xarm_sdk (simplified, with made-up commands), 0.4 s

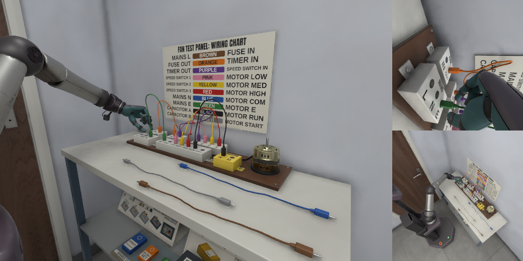R 667 165 84, 6 -73 -68, 100 0 9, 13, tips 15 27 124, 15 67 125, 6 43 73, -10 41 64, -22 40 57. Base. Camera 107 -543 302, 77 59 -25, 60 -80 0
arm.set_servo_cartesian([666.9, 164.6, 83.6, 172.6, 46.6, 84.4])
arm.set_gripper_position(112)
arm.move_thumb(15.0, 27.4, 124.4)
arm.move_index(14.9, 66.7, 125.3)
arm.move_middle(6.5, 43.3, 73.4)
arm.move_ring(-9.9, 40.9, 63.8)
arm.move_little(-21.9, 39.6, 56.7)
base.move(0.0, 0.0, 0.0)

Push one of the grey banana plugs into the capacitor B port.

arm.set_servo_cartesian([604.9, 146.8, 106.0, 173.4, 47.2, 85.1])
arm.set_gripper_position(104)
arm.move_thumb(15.1, 28.2, 124.3)
arm.move_index(14.9, 65.7, 125.3)
arm.move_middle(6.4, 43.3, 73.5)
arm.move_ring(-9.9, 40.0, 65.8)
arm.move_little(-20.9, 39.6, 59.0)
base.move(0.1, 0.1, 0.0)
